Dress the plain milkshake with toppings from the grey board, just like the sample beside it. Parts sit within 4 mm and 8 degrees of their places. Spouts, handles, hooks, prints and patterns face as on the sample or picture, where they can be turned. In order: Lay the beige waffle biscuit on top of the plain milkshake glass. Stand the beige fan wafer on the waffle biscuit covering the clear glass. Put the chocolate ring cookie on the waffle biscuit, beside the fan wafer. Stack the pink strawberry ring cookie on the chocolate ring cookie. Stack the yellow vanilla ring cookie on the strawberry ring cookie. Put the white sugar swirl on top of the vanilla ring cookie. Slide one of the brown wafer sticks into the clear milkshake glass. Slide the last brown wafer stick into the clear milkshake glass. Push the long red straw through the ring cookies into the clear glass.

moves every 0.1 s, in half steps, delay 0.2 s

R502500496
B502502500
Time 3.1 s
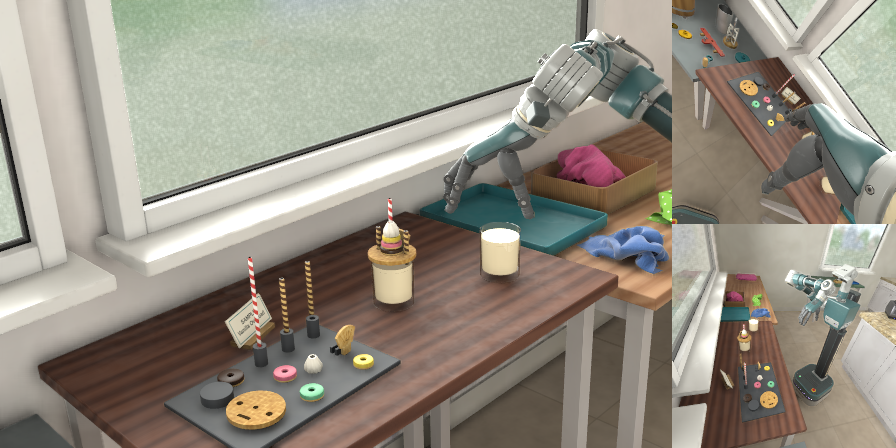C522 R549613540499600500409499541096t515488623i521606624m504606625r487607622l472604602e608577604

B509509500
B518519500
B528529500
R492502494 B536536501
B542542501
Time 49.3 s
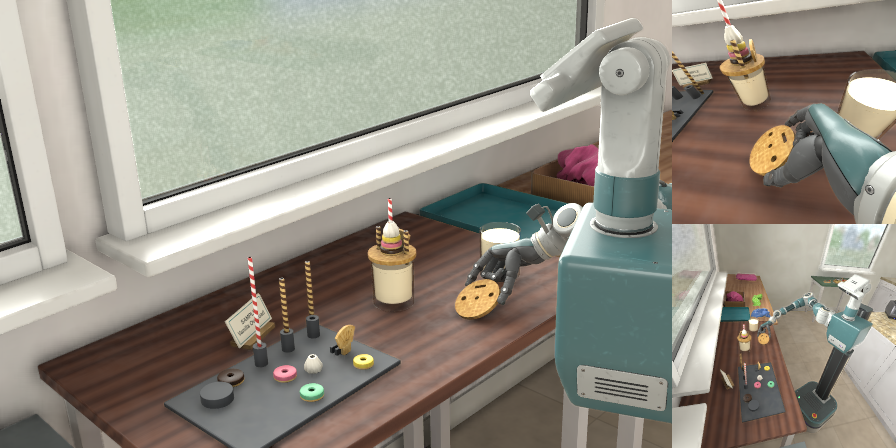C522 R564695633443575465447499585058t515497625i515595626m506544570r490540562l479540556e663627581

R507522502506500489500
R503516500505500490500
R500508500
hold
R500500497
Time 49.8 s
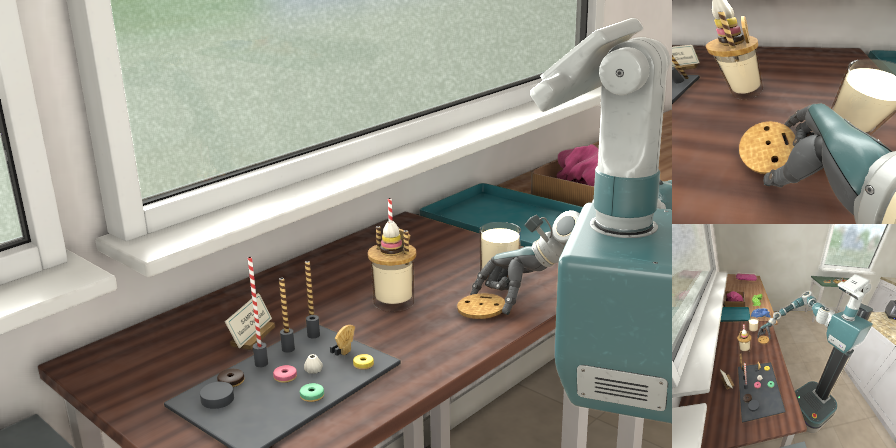C522 R567701634450581469447500585057t515497625i515595626m506544570r490540562l479540556e661625584

hold
hold
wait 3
R497498500
hold
hold
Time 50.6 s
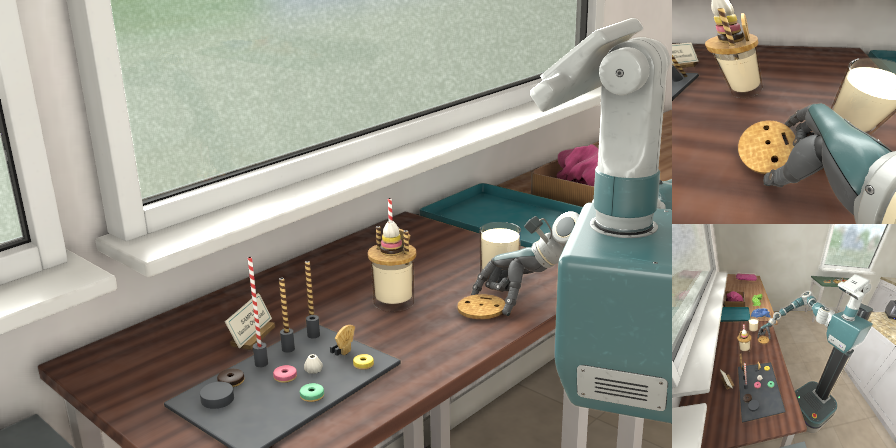C522 R567701634450581469447500585057t515497625i515595626m506544570r490540562l479540556e661624584

R499498499
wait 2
Rt500501500
Rt500501500i500499500
Rt500499500i500501500
Rt500498500i500502500
Rt500497500i500503500
R499496499t500497500i500503500
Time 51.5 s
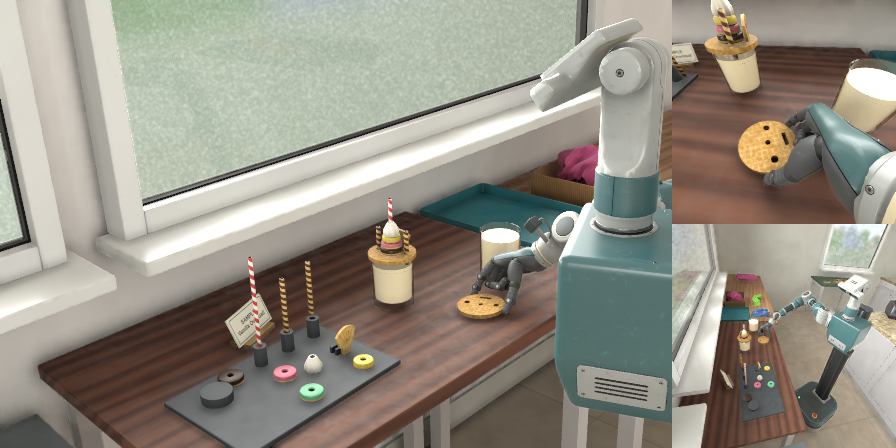C522 R567701635450581469447500585058t515497625i515596626m506544570r490540562l479540556e661624584

R499486499501500499500t500494499i500507499m500500501r500500501l500500501
R499474496504500496500m500500503r500500502l500500502
R495472494508498488500
R492478494514498480500i500502499m500500503r500500502l500500502e472426525
R488484492516498475500r500500502e459420532
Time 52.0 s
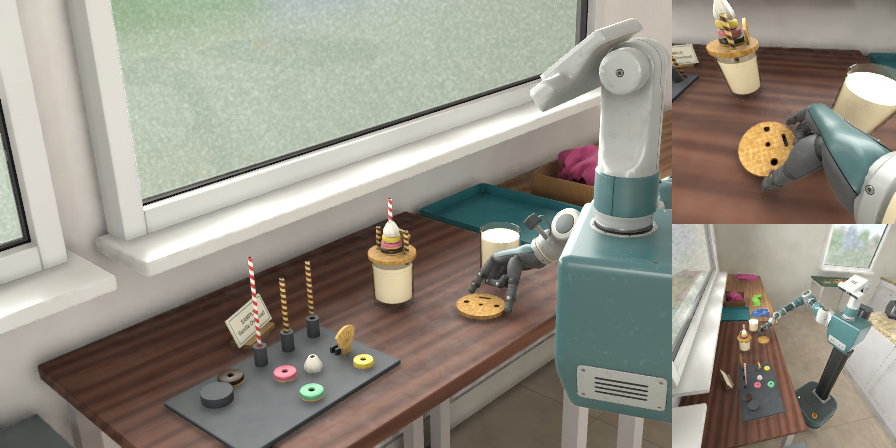C522 R567699635451582470447499585068t515491624i515603625m506544571r491540563l479540557e661622584

R485488486515496478500t500499500e463436525
R484490485514496480500e471460518
R485492486512498481500e485490510
R484490488516498475500
R482486486523496466500
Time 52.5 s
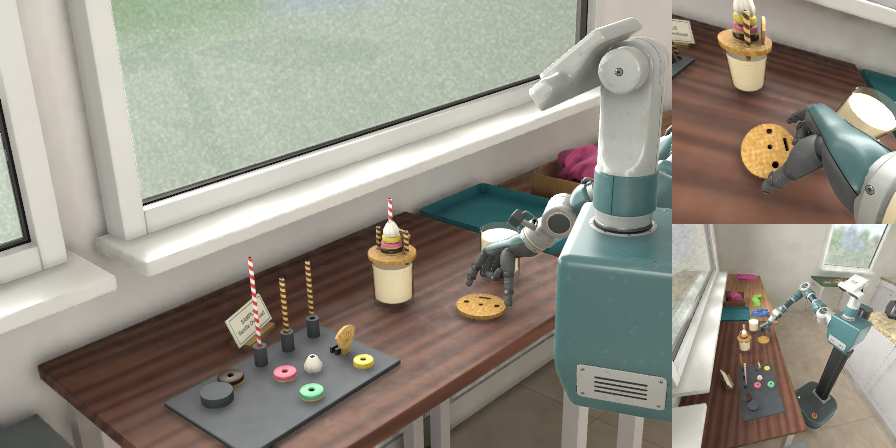C522 R564695633469593480444499583071t515488623i515605624m506544574r490540566l478540559e653605590

R480484486526494463500
R484486488523496469500
R489490491515498478500
R495494494509498486500
R496498496505498493500
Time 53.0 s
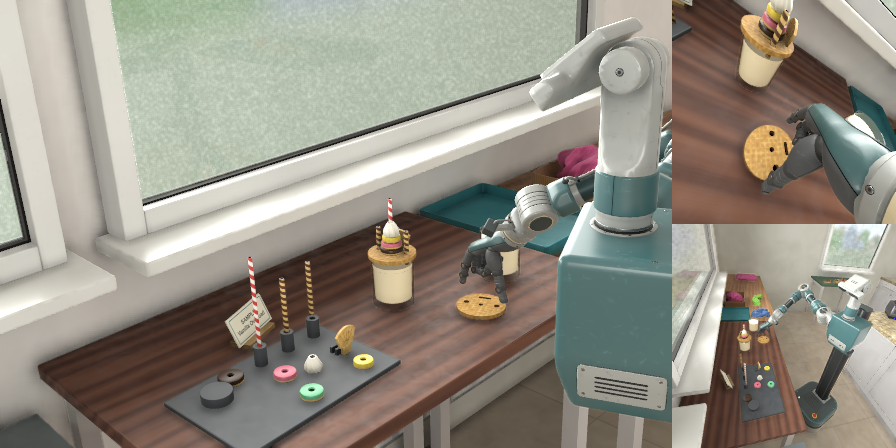C522 R562692631493600496442499581071t515489623i515605624m506544574r490540566l478540559e651608593

R497498497502500496500
R500498497
R500500497500500500500
hold
hold
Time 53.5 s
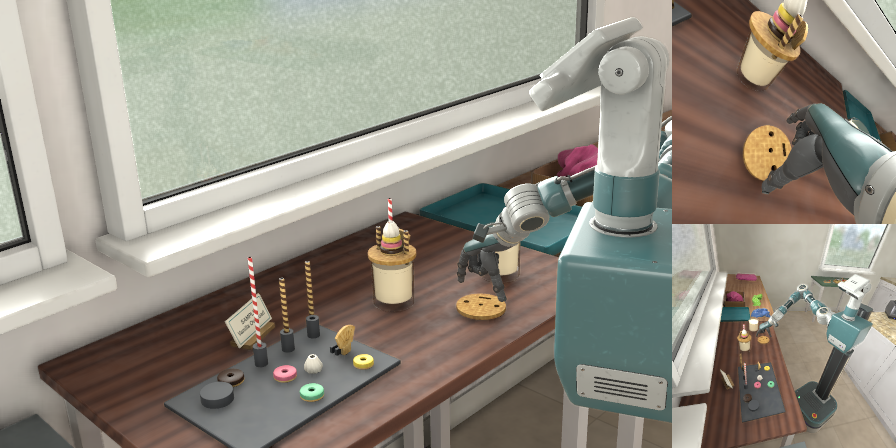C522 R561691631500600501441499581071t515489623i515605624m506544574r490540566l478540559e650609594

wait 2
Ri501501500
Rt500495498i502507498m500502509r499500503l501499501
Rt499487493i503516492m498518529r498505523l501499512
Rt499480488i505520487m497557540r495534546l498513536
Rt500480485i505517487m498580525r495576540l493553543
Ri503512490m500565506r499580517l489580517
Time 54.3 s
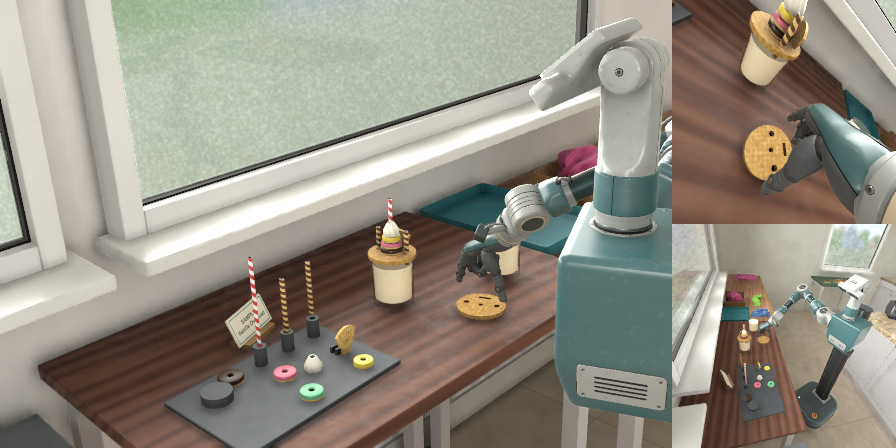C522 R561692631500600501441499581080t515484621i516612621m506546585r490540572l479538562e650609594

Rt501494494i501506494r501555496l490571491
Rm501513494l497536482
Rt500499499r501511494l501511490
R500500497t500504504i500492507m500498504r500499502l504493506
R500506497t500510508i500486510m500490509r500492508l503491508
